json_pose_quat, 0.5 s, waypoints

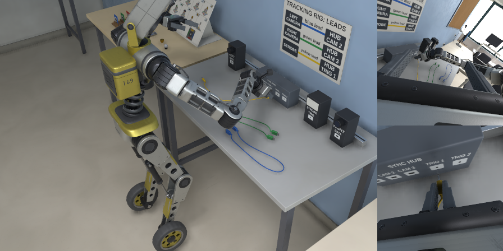R 586 -240 61, 66 0 -75, 0 -100 0, 11. L 351 104 366, 44 -90 -7, -85 -44 29, 110. Base. Camera -528 -1461 1226, 36 68 -64, 86 -51 -6
{"right": {"position": [0.586, -0.240, 0.061], "rotation": [0.001, 0.936, 0.003, 0.352], "gripper": 0.011}, "left": {"position": [0.351, 0.104, 0.366], "rotation": [0.444, 0.672, -0.292, 0.517], "gripper": 0.110}, "base": [0.000, 0.000, 0.000]}

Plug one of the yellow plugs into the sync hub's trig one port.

{"right": {"position": [0.590, -0.239, 0.056], "rotation": [0.001, 0.935, 0.003, 0.353], "gripper": 0.000}, "left": {"position": [0.350, 0.104, 0.366]}}
